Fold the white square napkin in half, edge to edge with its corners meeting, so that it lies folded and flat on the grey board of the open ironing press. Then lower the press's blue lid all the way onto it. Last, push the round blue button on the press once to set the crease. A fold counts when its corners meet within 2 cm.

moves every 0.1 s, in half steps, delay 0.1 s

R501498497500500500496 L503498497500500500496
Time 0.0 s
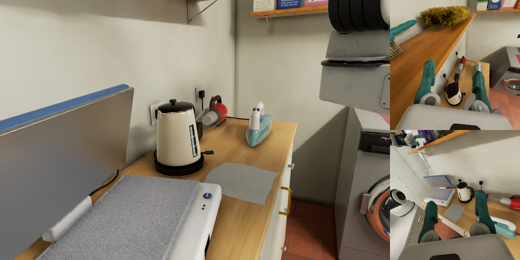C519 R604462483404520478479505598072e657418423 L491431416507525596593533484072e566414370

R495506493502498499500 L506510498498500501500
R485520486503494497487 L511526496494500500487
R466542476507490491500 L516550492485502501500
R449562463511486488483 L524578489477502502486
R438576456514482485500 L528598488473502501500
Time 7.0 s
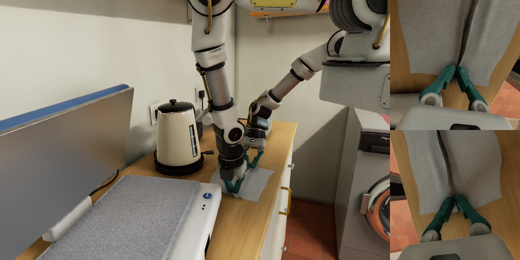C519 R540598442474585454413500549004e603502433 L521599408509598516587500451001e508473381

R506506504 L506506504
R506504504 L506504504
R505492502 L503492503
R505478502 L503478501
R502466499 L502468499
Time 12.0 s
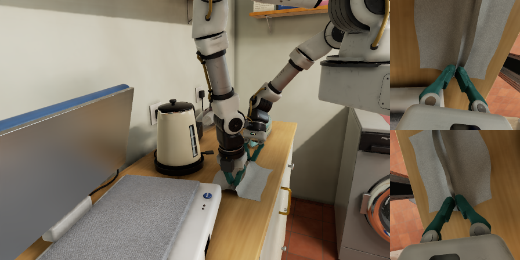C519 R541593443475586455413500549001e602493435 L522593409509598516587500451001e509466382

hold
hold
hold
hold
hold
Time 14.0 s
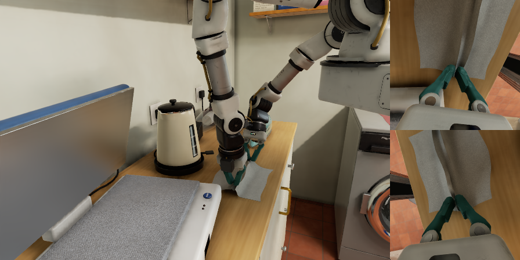C519 R541593443475586455413500549001e602493435 L522593409509598516587500451001e509466382

hold
hold
hold
hold
hold
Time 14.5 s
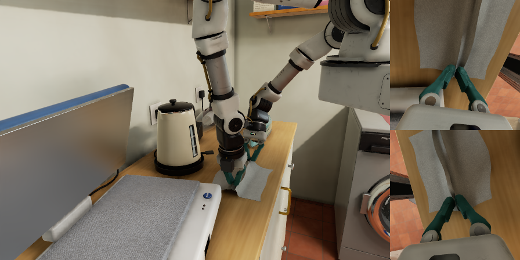C519 R541593443475586455413500549001e602493435 L522593409509598516587500451001e509466382

hold
hold
hold
hold
hold
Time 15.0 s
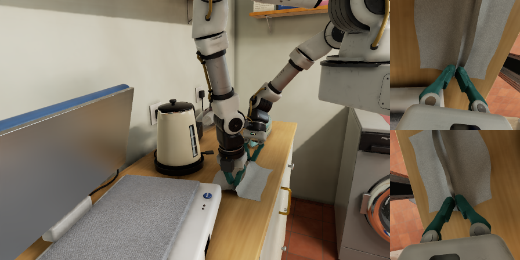C519 R541593443475586455413500549001e602493435 L522593409509598516587500451001e509466382

hold
hold
hold
hold
hold
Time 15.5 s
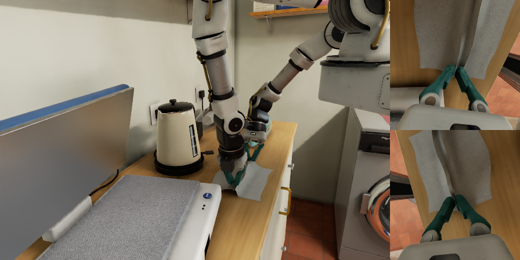C519 R541593443475586455413500549001e602493435 L522593409509598516587500451001e509466382

hold
hold
hold
hold
hold
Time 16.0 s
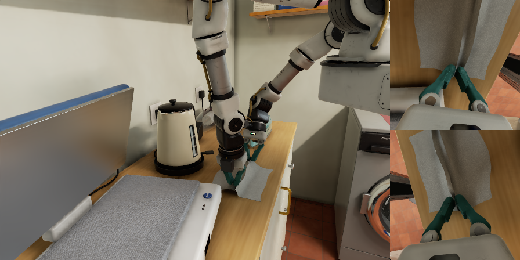C519 R541593443475586455413500549001e602493435 L522593409509598516587500451001e509466382

hold
hold
hold
hold
hold
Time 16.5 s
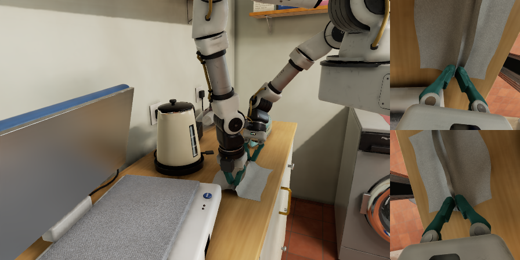C519 R541593443475586455413500549001e602493435 L522593409509598516587500451001e509466382

hold
hold
hold
hold
hold
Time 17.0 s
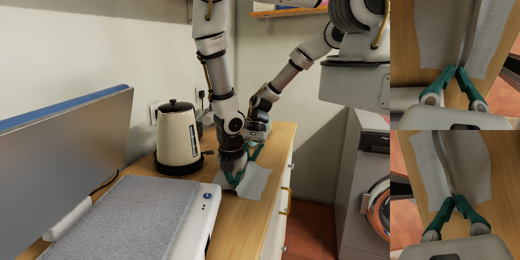C519 R541593443475586455413500549001e602493435 L522593409509598516587500451001e509466382

hold
hold
hold
hold
hold
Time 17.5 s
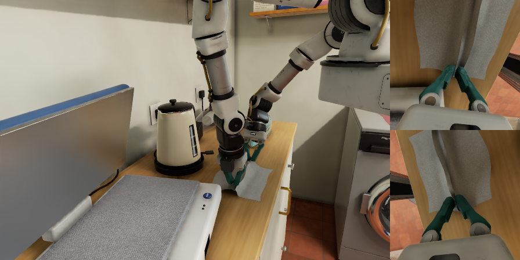C519 R541593443475586455413500549001e602493435 L522593409509598516587500451001e509466382

hold
hold
hold
hold
hold
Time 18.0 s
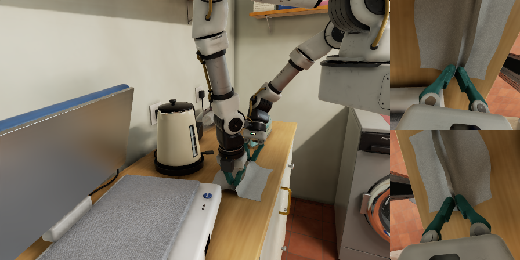C519 R541593443475586455413500549001e602493435 L522593409509598516587500451001e509466382

hold
hold
hold
hold
hold
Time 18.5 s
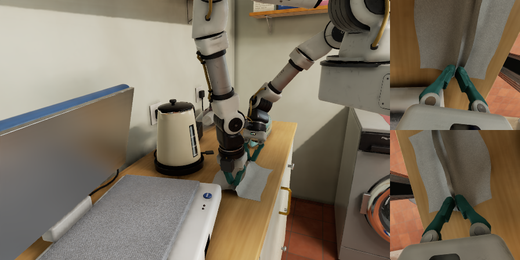C519 R541593443475586455413500549001e602493435 L522593409509598516587500451001e509466382

hold
hold
hold
hold
hold
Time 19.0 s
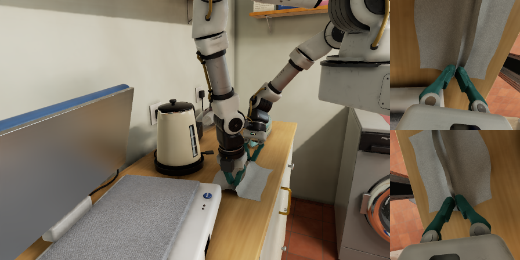C519 R541593443475586455413500549001e602493435 L522593409509598516587500451001e509466382

hold
hold
hold
hold
hold
